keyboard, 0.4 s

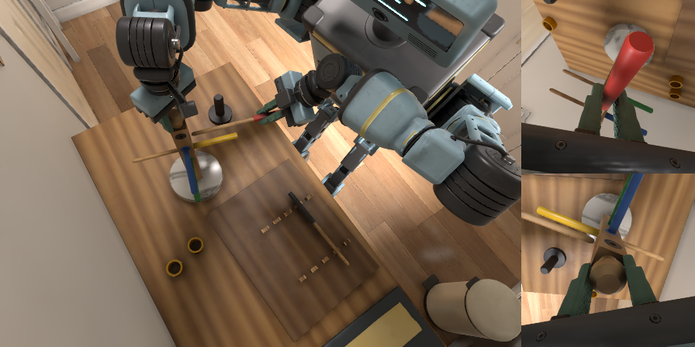R -147 577 347, 0 100 -2, -60 -2 -80, 35. L 43 648 405, -66 75 0, 29 26 -92, 14. Base. Camera 925, 5 93 37, 100 -5 0

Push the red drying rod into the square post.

R> x10 L> a8 f1 s3 x14
